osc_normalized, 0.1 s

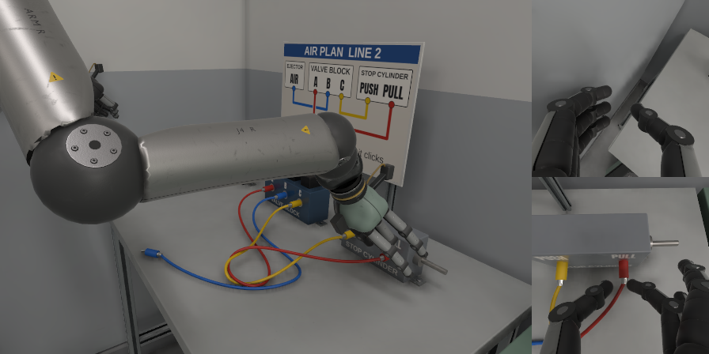R 469 -646 83, 50 -25 -83, -37 -93 5, 17, tips 0 -19 144, 23 79 144, 0 16 145, -23 80 144. L 578 274 213, 63 11 -77, 16 -99 -1, 24, tips 0 22 145, 23 -20 147, 0 -20 147, -23 -20 147. Base. Camera -153 -786 431, 80 50 -34, 53 -85 2

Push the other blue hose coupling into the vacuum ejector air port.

[-0.039, 0.078, 0.004, 0.005, 0.004, 0.111, 0.63, 0.000, 0.000, 0.000, 0.000, 0.013, -0.008, 0.000, 0.007, -0.001, 0.000, 0.010, -0.009, -0.003, 0.001, 0.001, 0.000, 0.000, 0.000, 0.60, 0.000, 0.000, 0.000, 0.000, 0.000, 0.000, 0.000, 0.000, 0.000, 0.000, 0.000, 0.000, 0.000, 0.000, 0.000]
